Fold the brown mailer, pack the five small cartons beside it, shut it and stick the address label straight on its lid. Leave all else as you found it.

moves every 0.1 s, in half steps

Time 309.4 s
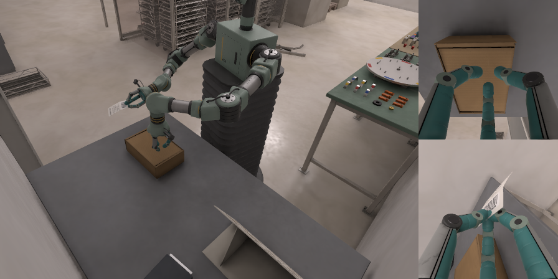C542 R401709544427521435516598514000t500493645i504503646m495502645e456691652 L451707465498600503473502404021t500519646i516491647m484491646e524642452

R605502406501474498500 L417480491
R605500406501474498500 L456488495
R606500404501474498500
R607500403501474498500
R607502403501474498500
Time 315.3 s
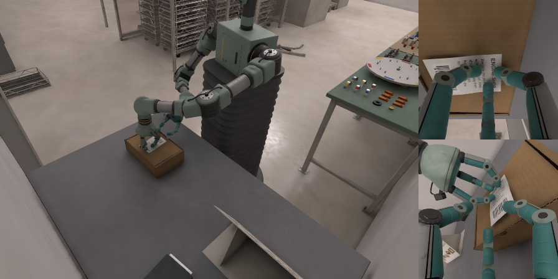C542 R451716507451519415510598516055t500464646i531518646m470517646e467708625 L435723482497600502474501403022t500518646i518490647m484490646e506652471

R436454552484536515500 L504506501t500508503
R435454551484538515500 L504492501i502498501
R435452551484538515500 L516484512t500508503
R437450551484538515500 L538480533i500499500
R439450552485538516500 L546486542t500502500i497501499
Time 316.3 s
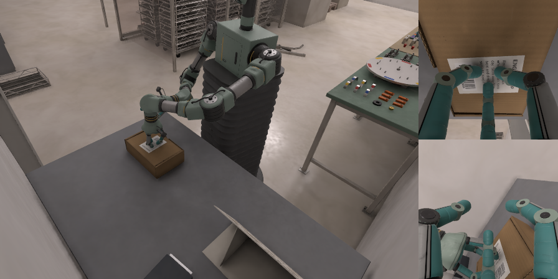C542 R428700524419495442496600498059t500462646i532519647m468519646e477714628 L441724487497600502474501403022t500519646i517490646m484490646e510653467

L503502502t500500501
L503488502t500501501i499501500m501501500
L515480516t500498499i495503498m505503498
L539478539t500500501i500500501m499500500
L550484547t500500501i501499500m499499500
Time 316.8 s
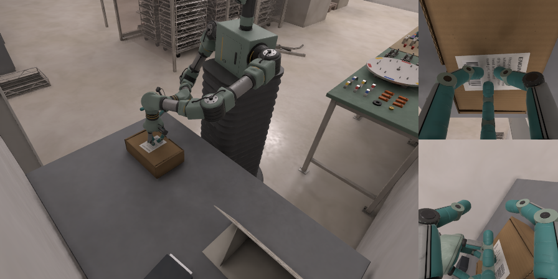C542 R427700524419495442496600497059t500462646i532519647m468519646e477714628 L444722490497600503474502404019t500519647i515492646m485492646e511652465

L541500538t500501501
L521514518i501499500
R502498501 L508522506
L502520501
L502514501
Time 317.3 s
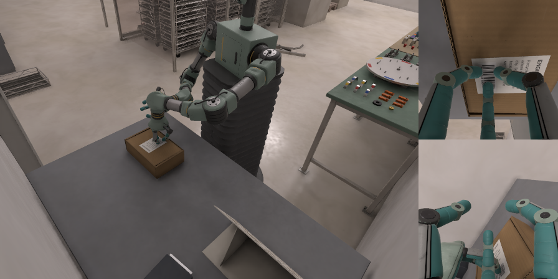C542 R428700524419495442496600497059t500462646i532519647m468519646e477714628 L448724493497600502474501403021t500518646i516490646m484491646e513654464

L503490502t500510500i507496500m492496500
L504460501t500522500i515492500m485492500
L512430491t500526499i516491500m484491500
L525414476t500513500i511494500
L541418461t500502500
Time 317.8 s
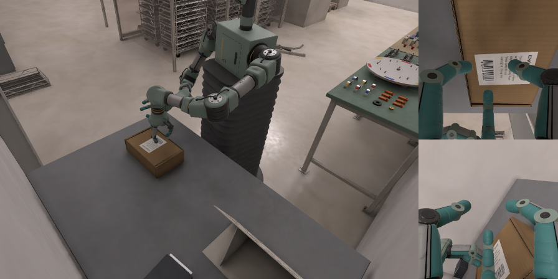C542 R427700524419495442496600497059t500462646i532519647m468519646e477714628 L450714492497600502474502404061t500542646i532482646m468482646e515649461

L555430449t500497501
L561440441
L564446438t500498500
L564448438t500499500
L564446438
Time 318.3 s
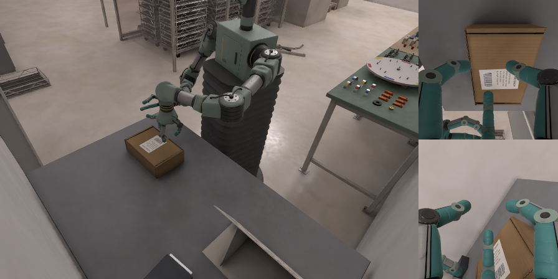C542 R428700524419495442496600497059t500462646i532519647m468519646e477714628 L462703479497600503474502403060t500538646i533481646m467481646e527641451

L564446438
L564446438
L555456449
L536470469
hold
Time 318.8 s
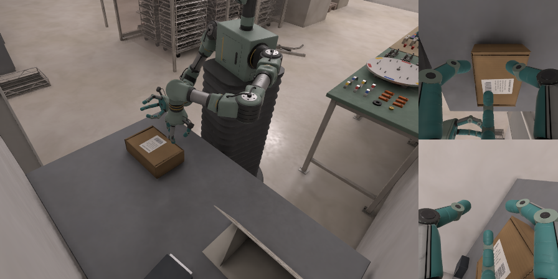C542 R428700524419495442495600498059t500462646i532519647m468519646e477714628 L473694469497600503474502404060t500538646i533481646m467481646e540634443

hold
hold
hold
hold
hold
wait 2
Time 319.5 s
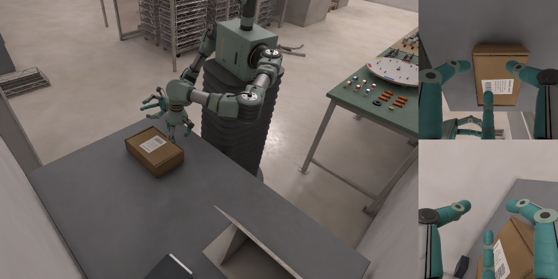C542 R428700524419495442496600497059t500462646i532519647m468519646e477714628 L473694469497600503474502404060t500538646i533481646m467481646e541634443

L473514520
L445532537500498500500
L423550550500496500500
L415554554500494500500
L414556555500494500500
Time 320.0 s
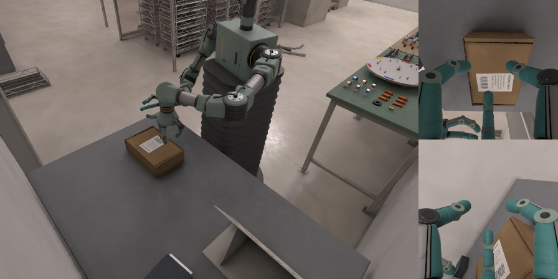C542 R428700524419495442496600498059t500462646i532519647m468519646e477714628 L461702476498600503476502403060t500538646i533481646m467481646e530638449

L415554557499494502500
L417554555499494502500
L421556553499494502500
L436568542
L454580531499496502500
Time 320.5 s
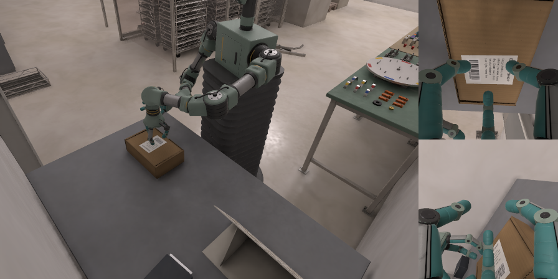C542 R428700524419495442496600497059t500462646i532519647m468519646e477714628 L444714486498600503480502402060t500538646i533481646m467481646e513646462

L475572516
L491552508
L499530502
L503522502
L502514501
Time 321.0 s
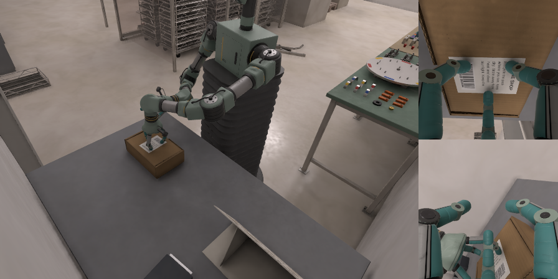C542 R428700524419495442496600497059t500462646i532519647m468519646e477714628 L442723487497600502481501402060t500537646i533481646m467481646e511653466

hold
hold
Lt500501501
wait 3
L503504502t500502502
L504474501i500500501
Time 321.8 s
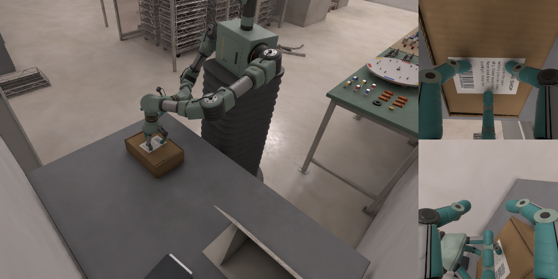C542 R428700524419495442496600497059t500462646i532519647m468519646e477714628 L442723487497600501481500402060t500537646i533481646m467481646e510653467

L508442496
L522418481
L538410466t500499499
L557420450
L564430441i500500499
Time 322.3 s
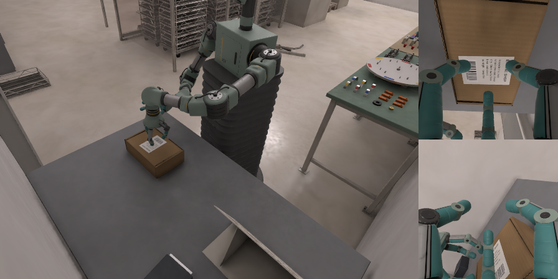C542 R428700524419495442496600497059t500462646i532519647m468519646e477714628 L446711483497600502481501402060t500538647i533481647m467481646e515645460

L568438436
L567440433
L567442433e567472453
L567440433
L569442434
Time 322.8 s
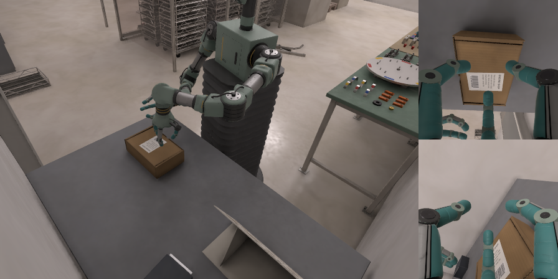C542 R428700524419495442496600497059t500462646i532519647m468519646e477714628 L460699469497600502480502402060t500538647i533481646m467481646e530638449

L564444438
L548458456
hold
hold
hold
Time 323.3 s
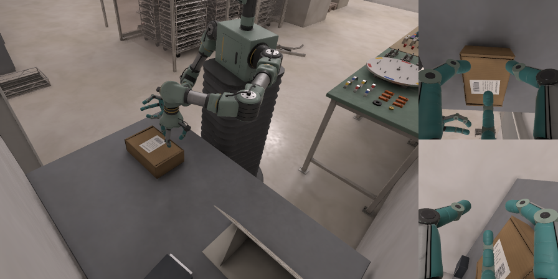C542 R428700524419495442496600498059t500462646i532519647m468519646e477713628 L468691460497600503481502402060t500538647i533481646m467481646e539633444

hold
hold
hold
hold
hold
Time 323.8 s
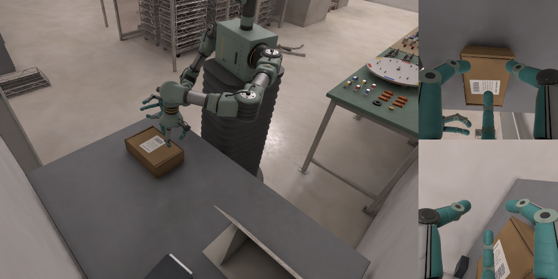C542 R428700524419495442496600497059t500462646i532519647m468519646e477713628 L468691460497600502481502402060t500538647i533481646m467481646e539633444

hold
hold
hold
hold
hold
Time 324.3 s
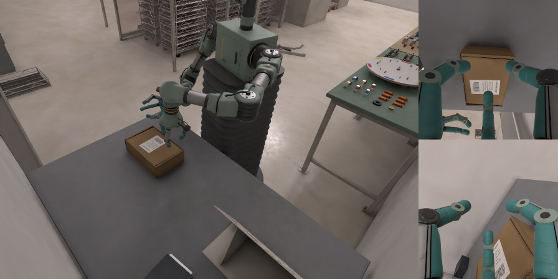C542 R428700524419495442496600497059t500462646i532519647m468519646e477713628 L468692460497600502481502402060t500538647i533481646m467481646e539633444

done
